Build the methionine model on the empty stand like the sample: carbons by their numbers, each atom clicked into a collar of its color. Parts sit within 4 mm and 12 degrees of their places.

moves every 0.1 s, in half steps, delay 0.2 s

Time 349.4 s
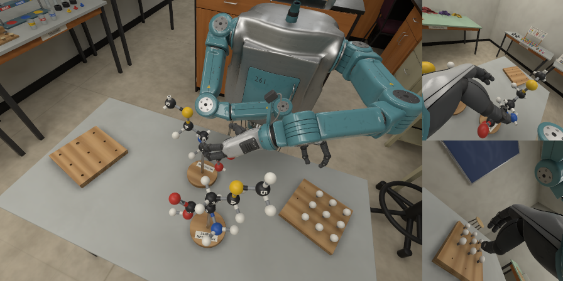C550 R605654360519578441563444446035t515522624i524571625m507572626e508639415 L511611351457554573574475562088t515505625i524402625m506402625e623583353

R525568464489496509500 L431546537523502506500
R515556464491498506500 L452536537517500504500
R508540471 L472524529509500504500
L488512514
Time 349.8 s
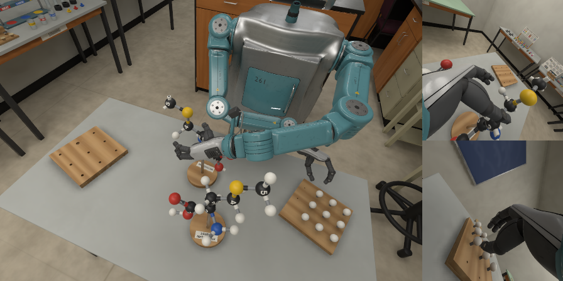C550 R613670353515573433569444454035t515522624i524571625m507572626e518643418 L493621360458537583577466554088t515505625i524402625m506402625e602595359

R498506496500500500500
hold
hold
hold
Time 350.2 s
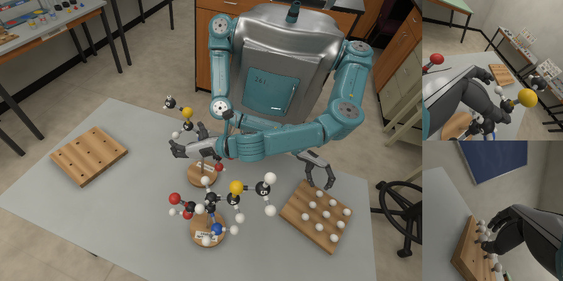C550 R614674350515572432569443455035t515522624i524571625m507572626e522645419 L491623363458534584578466553088t515505625i524402625m506402625e599599360

hold
hold
R498500499
hold
R499500497
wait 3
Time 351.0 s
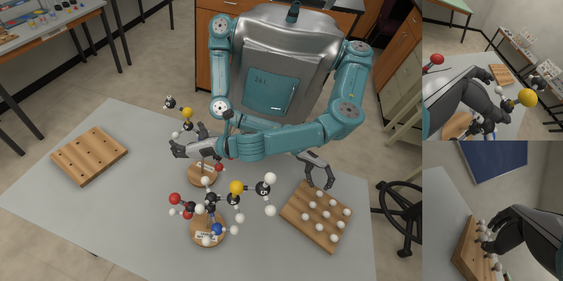C550 R614674350515572432569444455035t515522624i524571625m507572626e521645419 L491623363458534584578466553088t515505625i524402625m506402625e599599360

R501508491 L494504513501500498500
R503516482 L486510524504500498500
R505520479 L485512529504500498500
R505518482 L488510524
R504514488 L493506514
